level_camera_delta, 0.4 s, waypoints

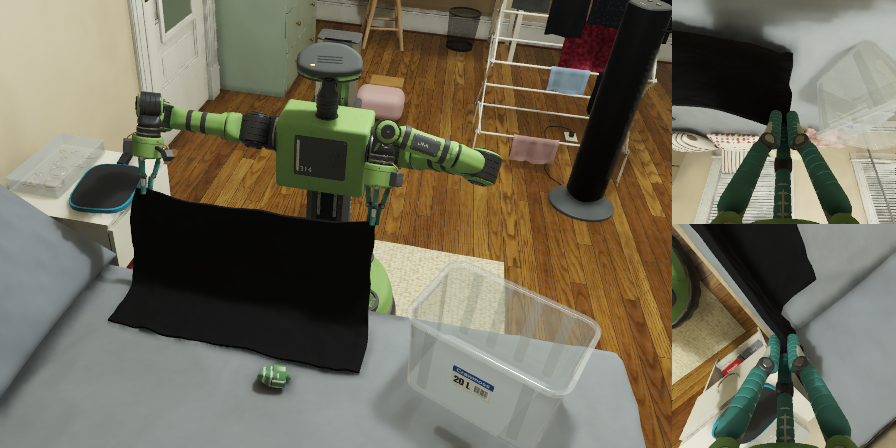R -461 934 1412, -7 93 -36, -17 -37 -91, 10. L 152 915 1292, -8 89 -45, 93 23 29, 8. Camera 1222, 4 58 81, 100 -6 0

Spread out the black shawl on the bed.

R508588466513500497496 L507604454512500498497
